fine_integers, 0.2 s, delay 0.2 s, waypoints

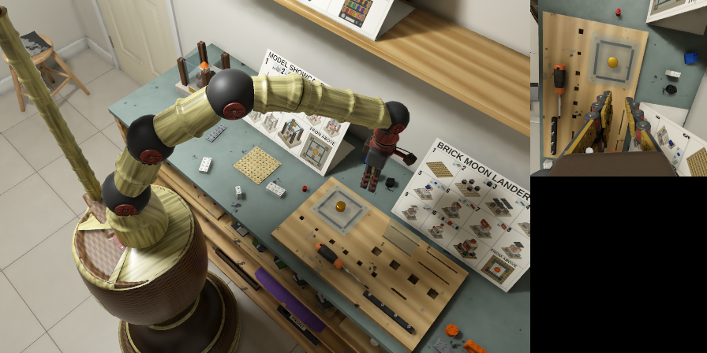R 644 -341 222, 0 1 -100, 93 36 0, 22. Base. Camera -65 -753 1298, 35 47 -81, 79 -61 -1
64377,-34051,22155,-17733,-25857,-121,2200,0,0,0

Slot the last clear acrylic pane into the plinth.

65041,-40567,21240,-18888,-25117,6,2201,-19,41,-2
